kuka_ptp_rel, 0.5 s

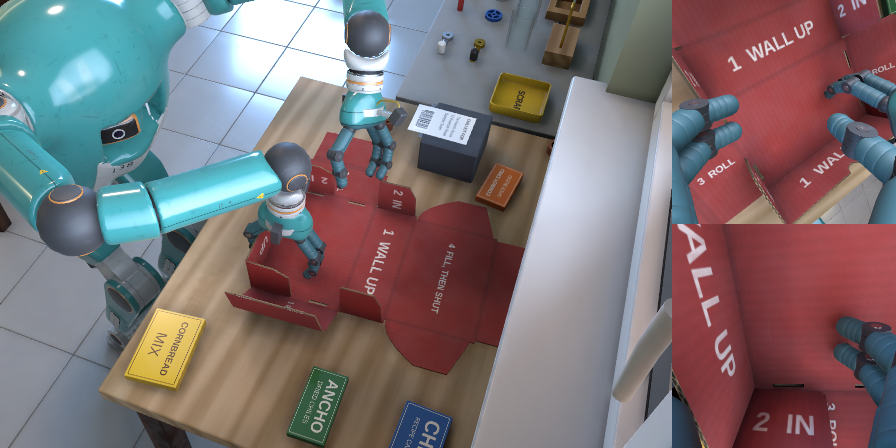R joints 131 50 -88 85 108 -88 47, 551 -79 23, -8 -1 -100, 97 24 -8, 79, tips 0 -49 146, 12 48 147, -12 48 146. L joints 129 66 -78 92 -72 67 -47, 606 73 123, 23 -43 -87, -25 -89 37, 66, tips 0 42 142, 12 -41 143, -12 -40 143. Torso joints 300. Base. Camera 1011 -631 1000, -34 53 -78, 84 54 0

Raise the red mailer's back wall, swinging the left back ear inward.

R: GRIP(82.9)
L: PTP_REL {A1 -25.41, A2 7.50, A3 17.79, A4 -0.90, A5 13.63, A6 -25.68, A7 -50.71}
L: GRIP(65.7)
